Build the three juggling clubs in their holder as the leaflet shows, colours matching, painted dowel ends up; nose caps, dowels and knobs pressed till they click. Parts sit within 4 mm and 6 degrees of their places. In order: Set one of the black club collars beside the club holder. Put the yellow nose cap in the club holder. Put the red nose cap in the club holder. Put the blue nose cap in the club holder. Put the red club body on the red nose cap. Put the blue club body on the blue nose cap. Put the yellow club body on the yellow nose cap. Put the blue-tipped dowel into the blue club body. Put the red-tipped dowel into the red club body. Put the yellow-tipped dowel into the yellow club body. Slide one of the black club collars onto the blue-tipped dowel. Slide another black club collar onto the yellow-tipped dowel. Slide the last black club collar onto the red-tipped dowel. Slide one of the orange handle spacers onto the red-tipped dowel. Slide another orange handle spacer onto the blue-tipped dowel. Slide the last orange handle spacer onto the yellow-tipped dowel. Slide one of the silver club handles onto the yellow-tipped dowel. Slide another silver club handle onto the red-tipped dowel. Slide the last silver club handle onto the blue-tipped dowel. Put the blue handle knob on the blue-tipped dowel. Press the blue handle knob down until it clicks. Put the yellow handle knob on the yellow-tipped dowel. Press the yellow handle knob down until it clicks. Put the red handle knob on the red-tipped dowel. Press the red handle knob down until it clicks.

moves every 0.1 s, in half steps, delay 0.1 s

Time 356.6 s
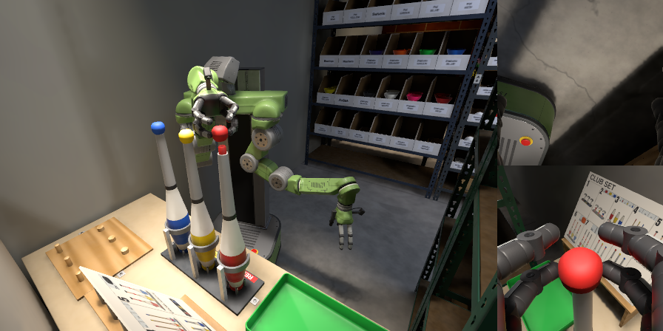C527 R479550391526528408404500473030t518477646i518522646m482525647r482475647e447596490 L593707465500600500500500400126t518574647i518426647m482426647r482574647e531656509

R504502485
R502504490
R501508497m500481494r500520493
R499512503
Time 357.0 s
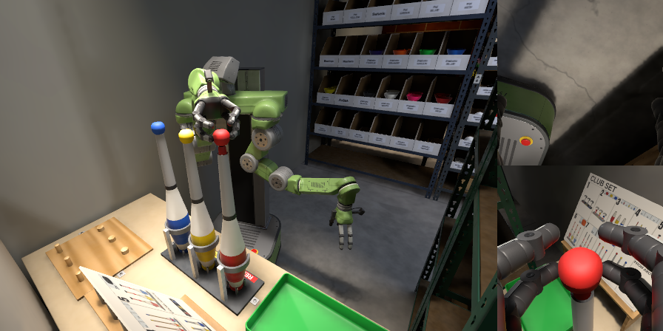C527 R480552388526528408404500473030t518477646i518522646m482525647r482475647e447596489 L593707465500600500500500400126t518574647i518426647m482426647r482574647e531656509

R497514504
R497516504r500521493
R499516503m500480494
R499512503t500497500i500504500m500484494r500517493
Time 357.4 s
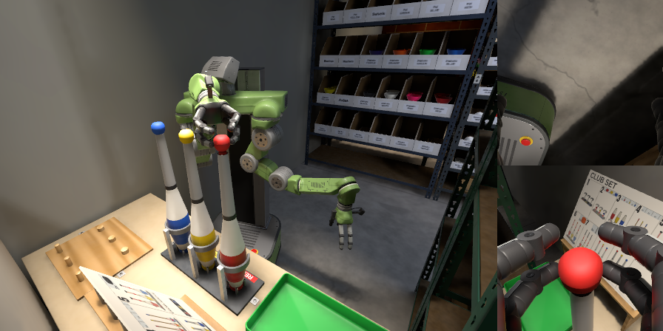C527 R480556388526528408404500473030t518477646i518522646m482525647r482475647e447600489 L593707465500600500500500400126t518574647i518426647m482426647r482574647e531656509

R499506503t500493500i500508500m500489495r500513494
R497502504m500490495r500511495
Rm500490496r500510496
Rt500498500m500491497r500509497
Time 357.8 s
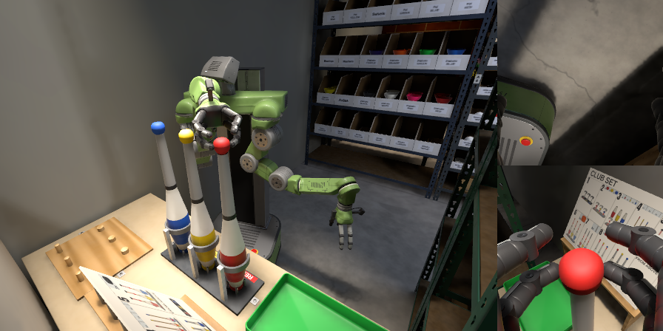C527 R480557388526528408404500473044t518470646i518530646m482525645r482475645e447601490 L593707465500600500500500400126t518574647i518426647m482426647r482574647e531656509

R499498503m500492497r500508497
Rt500498500i500502500m500495498r500505498
Rm500496499r500504498
Rm500497499r500502499
